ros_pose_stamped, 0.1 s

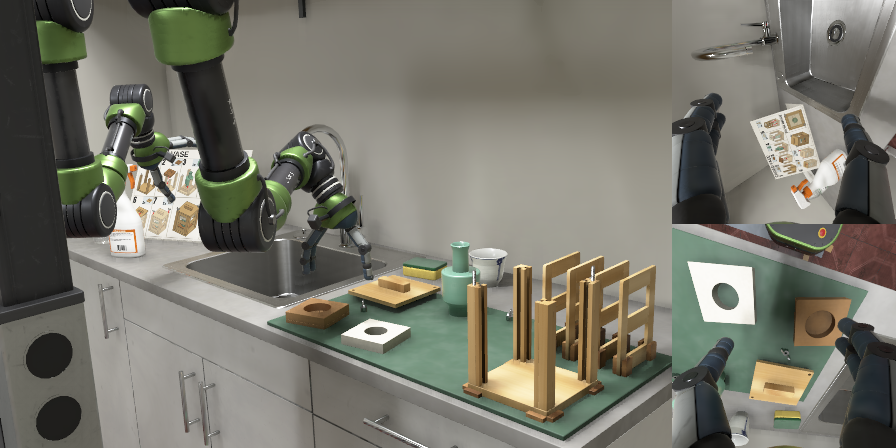R 491 -23 132, 0 2 -100, -36 93 1, 115, tips 0 -67 146, 12 66 147, -12 66 147. L 461 481 291, 82 16 -55, -57 18 -80, 126, tips 0 75 145, 12 -74 147, -12 -74 147. Base. Camera -436 -1093 559, 64 74 -23, 75 -66 -5
right_pose: {position: {x: 0.4907, y: -0.0228, z: 0.1318}, orientation: {x: -0.181, y: 0.984, z: 0.008, w: 0.001}}
right_gripper: {position: 0.1153}
right_thumb: {thumb_x: 0.0000, thumb_y: -0.0666, thumb_z: 0.1458}
right_index: {index_x: 0.0115, index_y: 0.0658, index_z: 0.1468}
right_middle: {middle_x: -0.0115, middle_y: 0.0658, middle_z: 0.1468}
left_pose: {position: {x: 0.4611, y: 0.4807, z: 0.2911}, orientation: {x: -0.591, y: 0.651, z: -0.246, w: 0.409}}
left_gripper: {position: 0.1261}
left_thumb: {thumb_x: 0.0000, thumb_y: 0.0752, thumb_z: 0.1454}
left_index: {index_x: 0.0115, index_y: -0.0740, index_z: 0.1466}
left_middle: {middle_x: -0.0115, middle_y: -0.0740, middle_z: 0.1466}
base: {forward: 0.0000, left: 0.0000, turn_left: 0.000}

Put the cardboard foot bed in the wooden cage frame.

right_pose: {position: {x: 0.4913, y: 0.0355, z: 0.1001}, orientation: {x: -0.146, y: 0.989, z: 0.001, w: 0.002}}
right_gripper: {position: 0.1157}
right_thumb: {thumb_x: 0.0000, thumb_y: -0.0669, thumb_z: 0.1458}
right_index: {index_x: 0.0115, index_y: 0.0665, index_z: 0.1464}
right_middle: {middle_x: -0.0115, middle_y: 0.0665, middle_z: 0.1464}
left_pose: {position: {x: 0.4612, y: 0.4810, z: 0.2909}, orientation: {x: -0.590, y: 0.651, z: -0.246, w: 0.409}}
left_index: {index_x: 0.0115, index_y: -0.0741, index_z: 0.1465}
left_middle: {middle_x: -0.0115, middle_y: -0.0741, middle_z: 0.1465}
base: {forward: 0.0001, left: 0.0002, turn_left: 0.000}
